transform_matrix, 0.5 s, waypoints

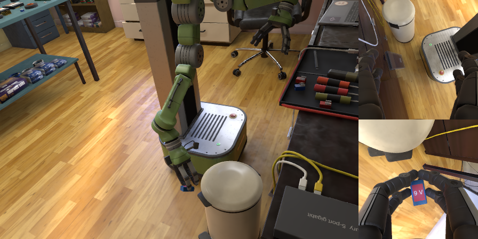R 205 -555 458, 48 -34 -81, 67 -46 59, 0, tips 18 -7 146, 18 7 145, -18 19 146, -18 -20 146. L 348 38 745, -24 -55 -80, -94 35 5, 126, tips 18 74 147, 18 -74 147, -18 -74 147, -18 74 147. Camera 562 -1091 1262, -44 66 -61, 88 44 -15
right matrix: 0.571 0.665 0.481 0.205 0.821 -0.462 -0.335 -0.555 -0.001 0.587 -0.810 0.458; gripper: 0.000; thumb: 0.018 -0.007 0.146; index: 0.018 0.007 0.145; middle: -0.018 0.019 0.146; ring: -0.018 -0.020 0.146
left matrix: -0.256 -0.935 -0.245 0.348 -0.761 0.351 -0.546 0.038 0.596 0.047 -0.801 0.745; gripper: 0.126; thumb: 0.018 0.074 0.147; index: 0.018 -0.074 0.147; middle: -0.018 -0.074 0.147; ring: -0.018 0.074 0.147

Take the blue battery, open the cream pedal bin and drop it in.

right matrix: 0.571 0.665 0.481 0.205 0.821 -0.462 -0.336 -0.556 -0.001 0.587 -0.810 0.423; thumb: 0.018 -0.005 0.146; index: 0.018 0.004 0.144; middle: -0.018 0.014 0.145; ring: -0.018 -0.014 0.144
left matrix: -0.256 -0.935 -0.244 0.348 -0.761 0.351 -0.546 0.038 0.596 0.046 -0.801 0.709
